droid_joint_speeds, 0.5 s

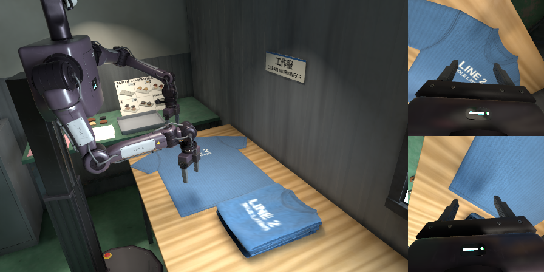R joints 7 -2 -21 88 11 -95 46, 466 -88 149, 0 0 -100, 58 81 0, 83. L joints 53 71 -80 88 -64 -11 68, 413 426 166, 0 1 -100, 58 81 0, 83. Torso joints 945. Base. Camera 416 -1136 842, 10 89 -44, 99 -14 -6

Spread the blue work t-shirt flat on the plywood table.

[0.04, -0.05, 0.13, -0.26, 0.23, 0.22, 0.27, 0.37, -0.16, 0.02, -0.14, -0.05, 0.30, 0.02, -0.70, 0.37, 0.000, 0.000, 0.000, 0.000]
